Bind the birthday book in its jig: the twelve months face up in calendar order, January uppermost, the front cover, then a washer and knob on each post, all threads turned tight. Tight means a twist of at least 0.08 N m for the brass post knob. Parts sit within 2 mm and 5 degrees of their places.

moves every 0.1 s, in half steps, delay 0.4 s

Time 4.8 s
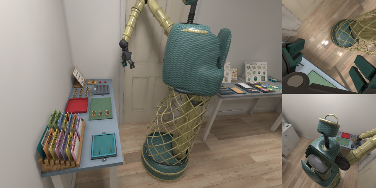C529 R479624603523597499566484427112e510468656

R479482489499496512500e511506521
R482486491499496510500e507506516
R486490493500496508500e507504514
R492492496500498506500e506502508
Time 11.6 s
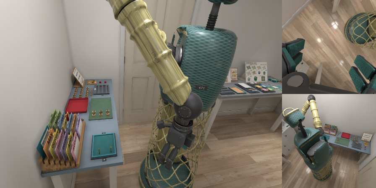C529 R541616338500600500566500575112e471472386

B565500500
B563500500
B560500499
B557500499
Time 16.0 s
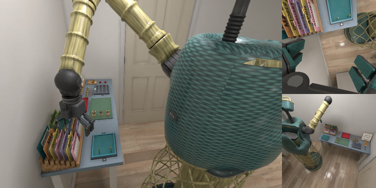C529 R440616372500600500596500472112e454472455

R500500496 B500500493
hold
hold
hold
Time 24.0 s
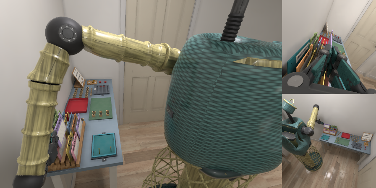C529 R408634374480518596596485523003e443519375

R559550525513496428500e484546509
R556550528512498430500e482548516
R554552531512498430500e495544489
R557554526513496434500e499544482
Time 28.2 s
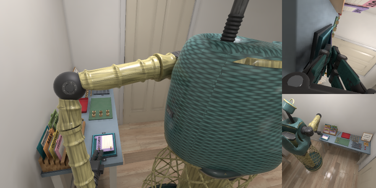C529 R453687394495512599497401512003e438567376

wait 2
R500498492
R501496483
R503488472496502499500e501490496
R503476466491506498500e494474508
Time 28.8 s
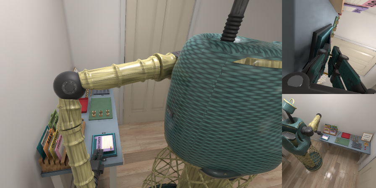C529 R453686394495512599497401512008e438566376

R502450479479518500500e477434544
R501428498466532499500
R497428526464542504500
R495442547465548508500e464404651
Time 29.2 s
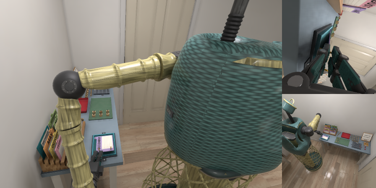C529 R453684390496515599497401514008e438565375

R492458560468552511500e472424666
R490470569469554515500e487418655
R492474575469556517500e505402623
R492474575469556515500e519392605
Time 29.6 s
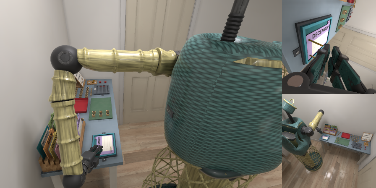C529 R453671391518537591505407537008e432546391

R489472574469556515500e529392596
R486474577469554515500e535400596
R482478578468550513500e538416599
R478484577468546511500e539432603
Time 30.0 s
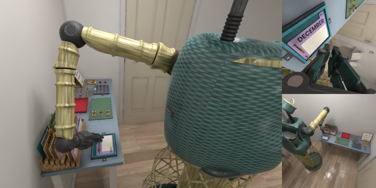C529 R451665406545560567532420550008e429527422

R473488574465542510500e539458618
R470492573465536508500e540478630
R467498574464530504500e539498626
R463504575463526502500e538512614
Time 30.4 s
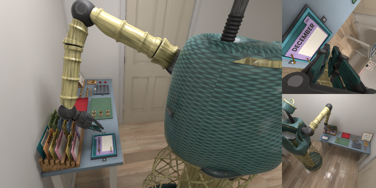C529 R448660423557577530560437549008e436506443

R460508571463522502500e532524601
R459510570463518502500e532536599
R459510570463516500500e541556617
R459510570463516500500e553574631
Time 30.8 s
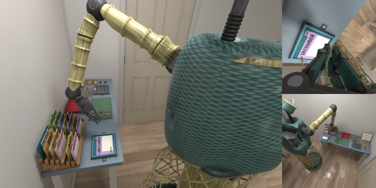C529 R441659439556582493575453547008e445500470

R458512572461516501500e555584622
R455512571459518501500e552590604
R453512563463518500500e544592583
R451510555465518501500e531590560
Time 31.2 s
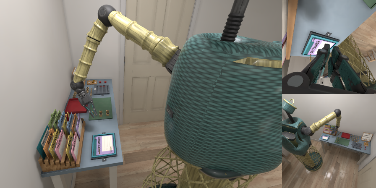C529 R432661455553576463582467547008e453509494

R449510541469518500500
R447510525473520499500
R440512506477520498500
R438512492479520498500
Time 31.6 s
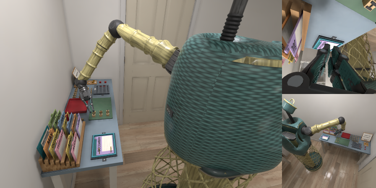C529 R421663470546561436588480544008e463528516

R436512478483518499500
R437512468489518497500
R447510465491516496500
R463506473493512498500
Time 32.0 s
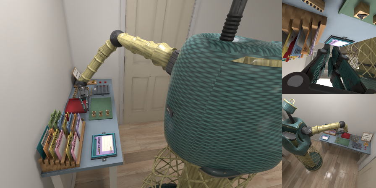C529 R409666476536546419593488534008e465544521

R481502483
hold
hold
hold
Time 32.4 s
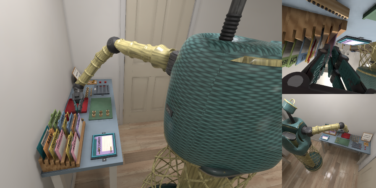C529 R396669471527538411596489524008e460554516

R500502500
R503506497
R506508490
R509508481
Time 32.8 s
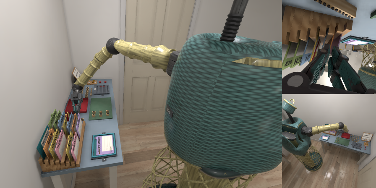C529 R395669469525537411597489523008e459556515

R513510473502500499500
R512510470
R511508472
R508508475
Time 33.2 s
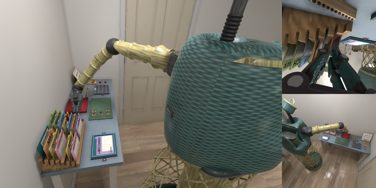C529 R395670468525537411597489523008e458557514

R507508479
R504506486
R502504491
hold
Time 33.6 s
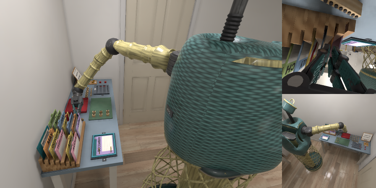C529 R397673462526538411597488523008e458556514

hold
R501496498500500500492
hold
hold
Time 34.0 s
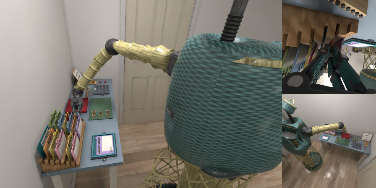C529 R398674460526538411597488523008e457557513

hold
hold
hold
hold
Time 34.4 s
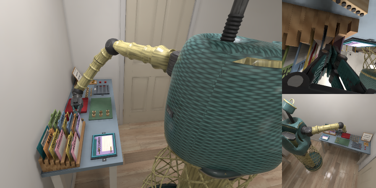C529 R398674460526538411597488523003e457557513

hold
R501498498
hold
R501498498
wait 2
R499486498
R497470497
R495444497
R493422496e515448517
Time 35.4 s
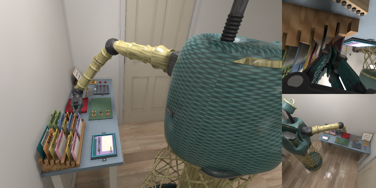C529 R398674459526538411597488523002e457557513

R490408494e517440516
R488402495
R491404496499498498500
R496410495500498494500
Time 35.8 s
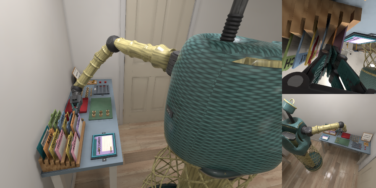C529 R397665459525538411597488522002e459552515

R506430490504500484500
R520458484507502473500
R537488475511504457500
R550512471516504446500
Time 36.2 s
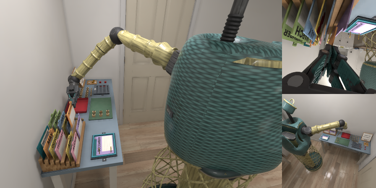C529 R395645459526538411597487523002e464539520

R558526469520504438500e459480451
R562530468522504436500
R561530466521504434500
R561530466519504434500
